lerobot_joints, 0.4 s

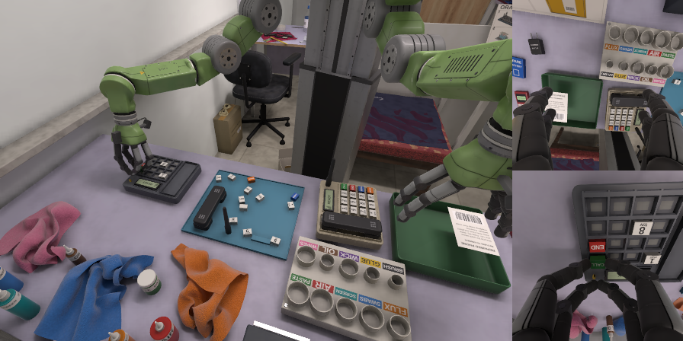R joints 19 4 41 49 159 98 21, 582 -329 59, 25 8 -97, -33 94 0, 17, tips 18 -16 146, 18 17 146, -18 5 146, -18 -6 146. L joints 37 -25 86 53 118 150 -164, 392 429 217, 0 0 -100, 42 -91 0, 126, tips 18 74 147, 18 -74 147, -18 -74 147, -18 74 147. Torso joints 775. Base. Camera 805 339 579, -57 -47 -68, -61 79 -3
{"right_j1.pos": 19.1, "right_j2.pos": 4.4, "right_j3.pos": 40.7, "right_j4.pos": 48.6, "right_j5.pos": 159.3, "right_j6.pos": 98.0, "right_j7.pos": 21.4, "right_grip.pos": 14, "right_thumb_x.pos": 18.5, "right_thumb_y.pos": -15.8, "right_thumb_z.pos": 146.4, "right_index_x.pos": 18.4, "right_index_y.pos": 17.4, "right_index_z.pos": 146.1, "right_middle_x.pos": -18.4, "right_middle_y.pos": 4.9, "right_middle_z.pos": 146.4, "right_ring_x.pos": -18.4, "right_ring_y.pos": -6.2, "right_ring_z.pos": 146.2, "left_j1.pos": 36.8, "left_j2.pos": -25.3, "left_j3.pos": 86.2, "left_j4.pos": 53.1, "left_j5.pos": 118.1, "left_j6.pos": 150.2, "left_j7.pos": -163.8, "left_grip.pos": 100, "left_thumb_x.pos": 18.4, "left_thumb_y.pos": 74.0, "left_thumb_z.pos": 146.6, "left_index_x.pos": 18.4, "left_index_y.pos": -74.1, "left_index_z.pos": 146.5, "left_middle_x.pos": -18.4, "left_middle_y.pos": -74.1, "left_middle_z.pos": 146.5, "left_ring_x.pos": -18.4, "left_ring_y.pos": 74.1, "left_ring_z.pos": 146.5, "t1.pos": 774.6, "forward.pos": 0.0, "left.pos": 0.0, "turn_left.pos": 0.0}

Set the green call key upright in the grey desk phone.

{"right_j1.pos": 19.1, "right_j2.pos": 4.8, "right_j3.pos": 39.6, "right_j4.pos": 48.2, "right_j5.pos": 159.9, "right_j6.pos": 96.7, "right_j7.pos": 21.8, "right_grip.pos": 17, "right_thumb_x.pos": 18.5, "right_thumb_y.pos": -18.3, "right_thumb_z.pos": 146.4, "right_index_x.pos": 18.4, "right_index_y.pos": 20.3, "right_index_z.pos": 146.0, "right_middle_x.pos": -18.4, "right_middle_y.pos": 7.7, "right_middle_z.pos": 146.4, "right_ring_x.pos": -18.4, "right_ring_y.pos": -8.9, "right_ring_z.pos": 146.2, "left_j1.pos": 36.8, "left_j2.pos": -25.3, "left_j3.pos": 86.2, "left_j4.pos": 53.1, "left_j5.pos": 118.1, "left_j6.pos": 150.2, "left_j7.pos": -163.8, "left_grip.pos": 100, "left_thumb_x.pos": 18.4, "left_thumb_y.pos": 74.0, "left_thumb_z.pos": 146.6, "left_index_x.pos": 18.4, "left_index_y.pos": -74.1, "left_index_z.pos": 146.5, "left_middle_x.pos": -18.4, "left_middle_y.pos": -74.1, "left_middle_z.pos": 146.5, "left_ring_x.pos": -18.4, "left_ring_y.pos": 74.1, "left_ring_z.pos": 146.5, "t1.pos": 774.6, "forward.pos": 0.0, "left.pos": 0.0, "turn_left.pos": 0.0}
